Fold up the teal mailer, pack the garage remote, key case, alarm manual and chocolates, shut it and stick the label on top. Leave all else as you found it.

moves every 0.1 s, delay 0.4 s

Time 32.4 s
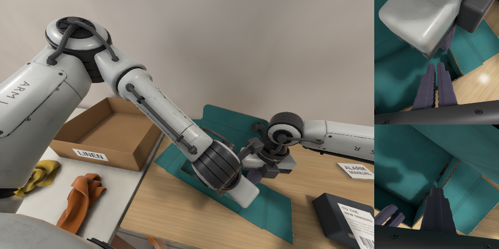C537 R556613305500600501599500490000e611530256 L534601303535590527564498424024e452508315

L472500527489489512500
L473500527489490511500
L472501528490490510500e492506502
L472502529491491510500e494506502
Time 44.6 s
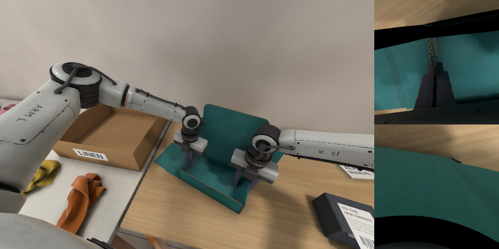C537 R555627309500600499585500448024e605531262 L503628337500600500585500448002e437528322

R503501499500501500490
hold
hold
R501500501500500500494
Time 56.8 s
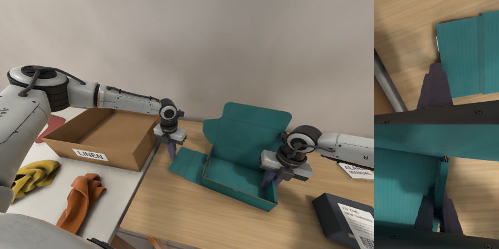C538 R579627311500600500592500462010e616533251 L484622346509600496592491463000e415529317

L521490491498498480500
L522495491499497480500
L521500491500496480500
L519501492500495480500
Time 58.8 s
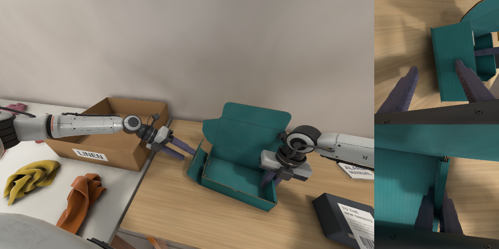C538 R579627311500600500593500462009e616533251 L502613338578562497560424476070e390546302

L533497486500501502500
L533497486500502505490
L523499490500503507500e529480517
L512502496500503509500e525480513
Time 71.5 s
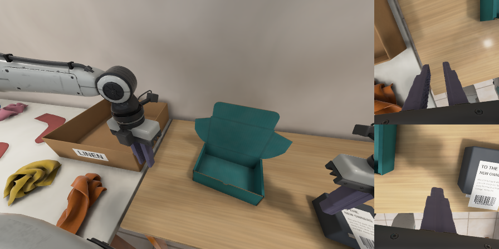C538 R593596281500600500594500465000e629521216 L466591313501600501594499465024e393513298

R500500499 L499500499
L499499499
R500500499
hold
L500500500
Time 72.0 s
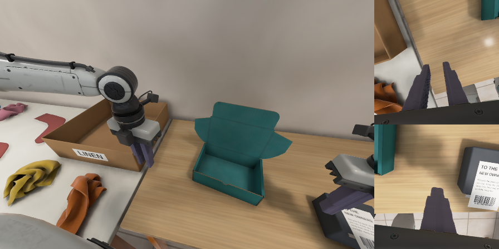C538 R593596281500600500594500465000e629521216 L466591313500600500594500465024e393513298

hold
B499500498
B495500491
B489500479
B483500467
B478501456
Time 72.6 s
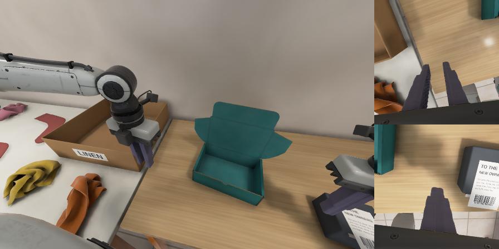C538 R593596281500600500594500465000e629521215 L466591313500600500594500465024e393513298

R500500499 L501500500 B474502447
R500500499 B469502439
B466502432
R501499498 L500499499500501500500 B464502427
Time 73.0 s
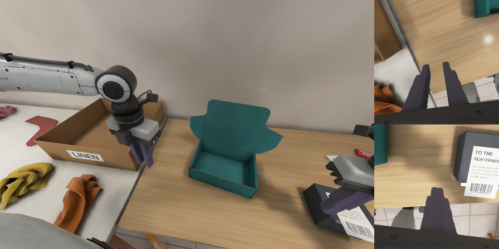C538 R593596281500600500594500465000e629521212 L466591313500600500594500465024e394513299

B462503424
R500500500 L500500500500500500500 B461503422
B461503423
B463502425
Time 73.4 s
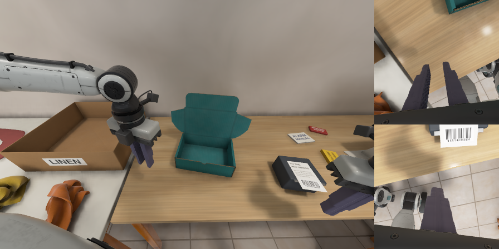C538 R593596281500600500594500465000e629521210 L466591313500600500594500465024e395513300

B465502429
B468502435
B471502442
R499500501 B476501451
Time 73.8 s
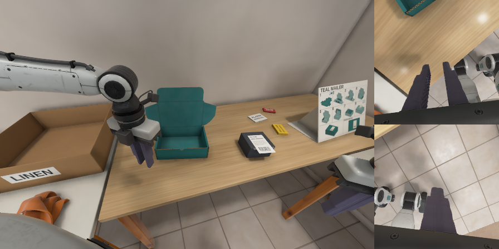C537 R593596281500600500594500465000e630521215 L466591313500600500593500464024e393513299

B481501461
B486501472
L499501500 B491500483
R499500501 B498500493
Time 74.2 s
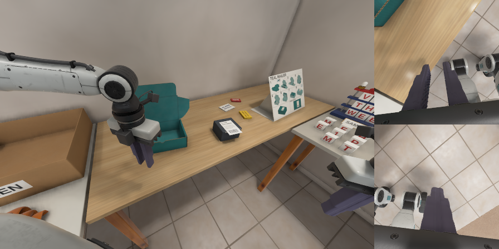C537 R593596281500600500594500465000e629521212 L466591313500600500593500464024e394513299

B508500496
B519500493
B529499487
B539499481
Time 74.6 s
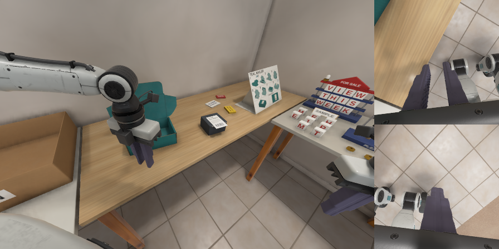C537 R593596281500600500594500465000e630521216 L466591313500600500593500464024e393513299

L500500501 B548499476
B556499473
B561498471
B564498469
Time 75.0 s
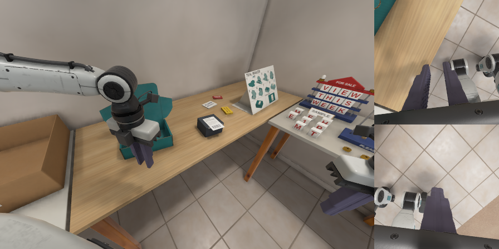C537 R593596281500600500594500465000e630521217 L466591313500600500593500464024e395513302

L501500500 B566498468
B566498468
B563498469
B559498471
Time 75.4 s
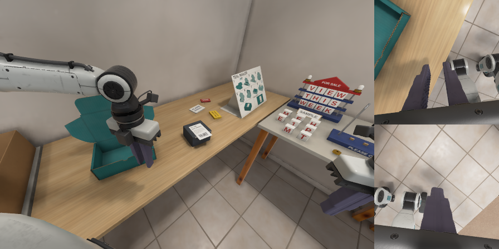C538 R593596281500600500594500465000e631521217 L466591313500600500593500464024e395513303

B553499474
B545499478
B535499483
B525500488
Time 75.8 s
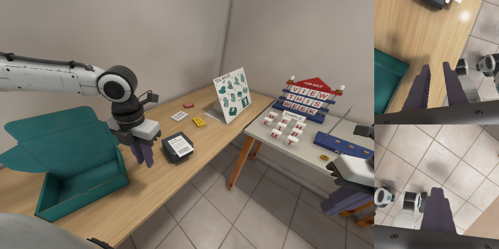C538 R593596281500600500594500465000e631521217 L466591313500600500593500464024e395513302

B515500493
L499500499 B505500499
B500500506
B500500513
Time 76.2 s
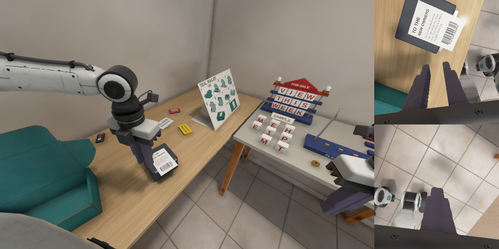C538 R593596281500600500594500465000e629521215 L466591313500600500593500464024e393513298

B502500521
R500500502 B503500529
L499500500500499500500 B503500536
B504500542
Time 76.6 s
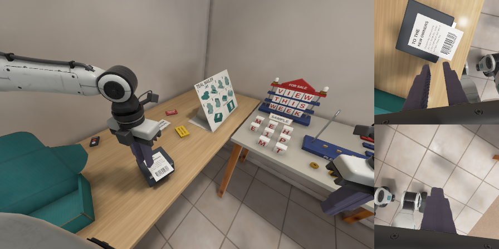C537 R593596281500600500594500465000e629521216 L466591313500600500593500464024e393513299

B504500549
R500501501 B505501556
B505501562
L499500500 B506500566
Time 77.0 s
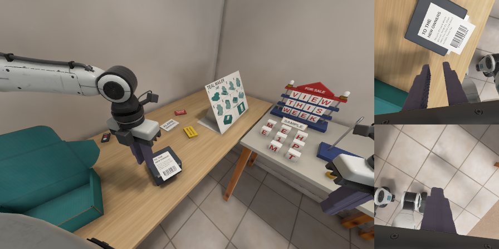C537 R593596281500600500594500465000e629521216 L466591313500600500594500465024e393513298

B506500570
R500500500 B506500574
B506501578
B506501580
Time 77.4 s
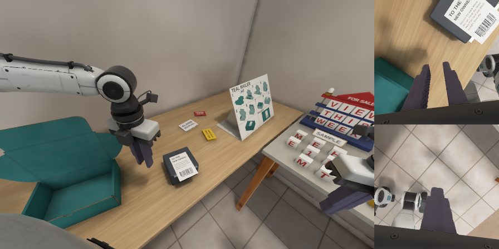C538 R593596281500600500594500465000e629521220 L466591313500600500594500465024e391513296

B506501582
B506500583
B507500583
B507500582
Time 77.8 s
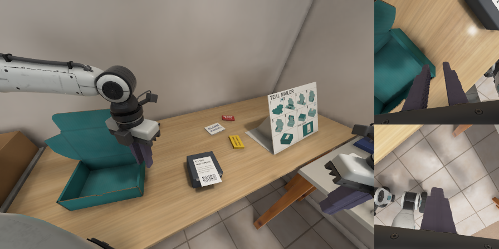C538 R593596281500600500594500465000e629521216 L466591313500600500594500465024e392513298

B507501581
B506501580
B506500577
B506500573
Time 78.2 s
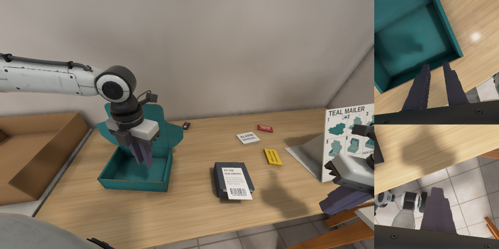C538 R593596281500600500594500465000e629521221 L466591313500600500594500465024e390513295

B506500569
B505501565
B504501560
B504500554
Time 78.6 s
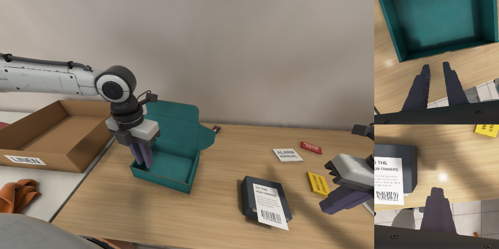C538 R593596281500600500594500465000e629521216 L466591313500600500594500465024e392513298

B504500547
B504500540
R500500499 B503500534
B502500527
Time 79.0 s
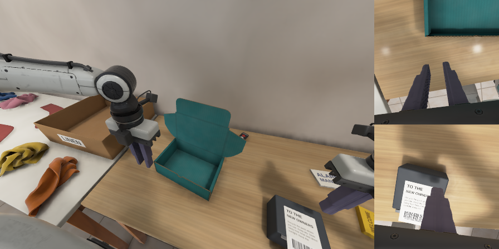C538 R593596281500600500594500465000e629521216 L466591313500600500594500465024e393513298

L501500500 B501500519
L501500500 B501500510
R501500499 L501500500
hold
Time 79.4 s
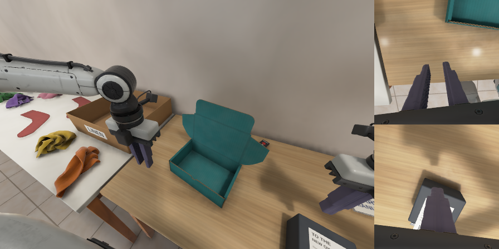C538 R593596281500600500594500465000e629521217 L466591313500600500594500465024e392513297

R500500500
hold
hold
hold
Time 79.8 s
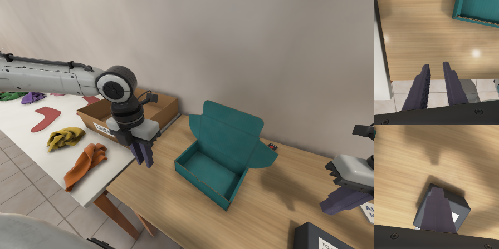C538 R593596281500600500594500465000e629521216 L466591313500600500594500465024e393513298

R505504520504504497540
R510507540507507494540
R512508548509508493540
R513508548510509494540e491497526
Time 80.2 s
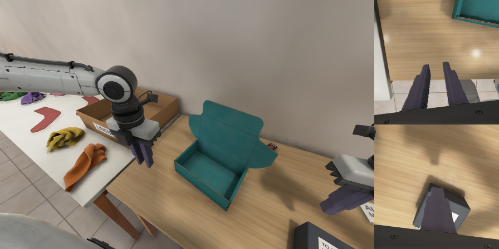C538 R593596282500600501593500464000e629521216 L466591313500600500594500465024e393513298

R513508548510509494531e489497528
R513508549509508493500e488500530
R512508549509508493500e487502530
R512508548510509493500e486504529
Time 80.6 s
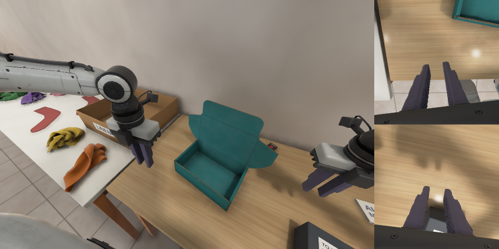C538 R597599300509599511589497454045e626520227 L466591313500600500594500465024e393513298

R513508548510509493500e484505529
R513508548510508493500e482506530
R513508548510508493500
R512508548510509493500
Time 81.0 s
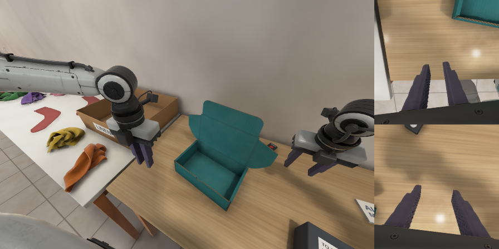C538 R602603321521595522582495442058e620521240 L466591313500600500594500465024e393513298

R512508549510509493500
R513508549510508493500
R513508548510508493500
R512507545510508493500
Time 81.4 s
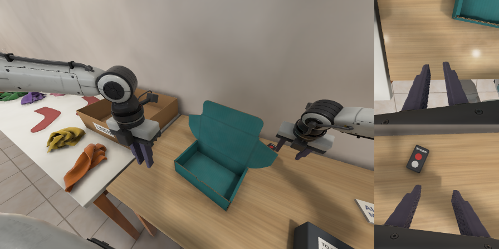C538 R608607341533589531573496432058e611525254 L466591313500600500594500465024e393513298

R507504528507505495500
R503501510
hold
hold
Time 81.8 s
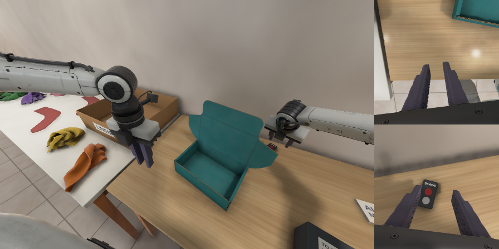C538 R613611363547580537563499422058e598533267 L466591313500600500594500465024e393513298

hold
hold
hold
R501500500
